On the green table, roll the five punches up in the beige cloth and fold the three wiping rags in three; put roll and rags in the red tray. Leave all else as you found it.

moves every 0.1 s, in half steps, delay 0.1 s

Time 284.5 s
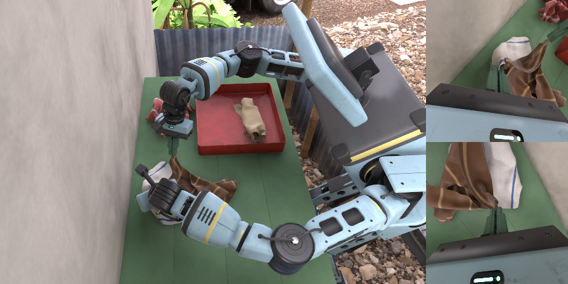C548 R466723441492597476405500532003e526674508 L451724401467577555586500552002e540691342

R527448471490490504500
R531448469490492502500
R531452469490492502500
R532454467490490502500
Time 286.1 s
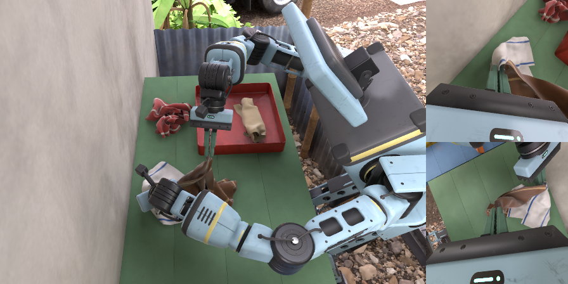C548 R494693412494588454401499513003e530662505 L451724401467577555586500552002e540691342

R498500500
hold
R500500500
hold
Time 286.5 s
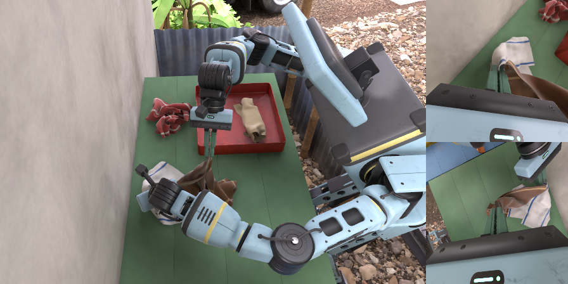C548 R494693412494588454401500512003e530662505 L451724401467577555586500552002e540691342

hold
hold
hold
R494514510502504498500
R487528521504510498500
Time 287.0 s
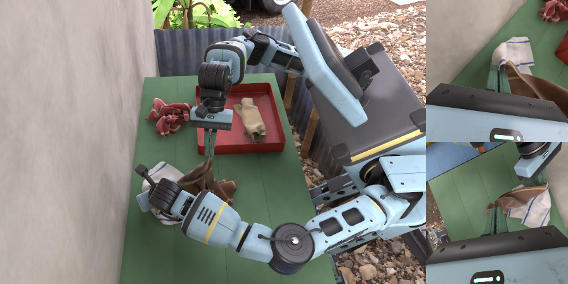C548 R494694413494589454401500513003e530663505 L451724401467577555586500552002e540691342

R483538529506514498500e499500518
R478544533508518498500
R476548535510520498500
R476552537510520496500
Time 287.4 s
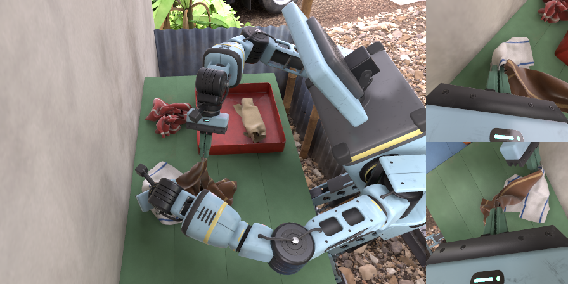C548 R489703420489591461403500526003e529664510 L451724401467577555586500552002e540691342

R474552537510518496500
R472550537510518496500
R470548535510518496500
R468544535510518496500
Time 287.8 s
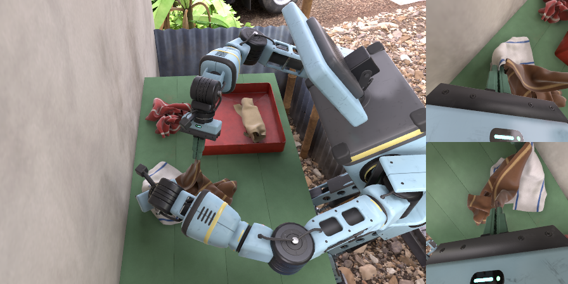C548 R483714428487594470408500539003e528667512 L451724401467577555586500552002e540691342

R466544534508516496500
R464544534508516496500
R462544532508516496500
R465546528508516496500
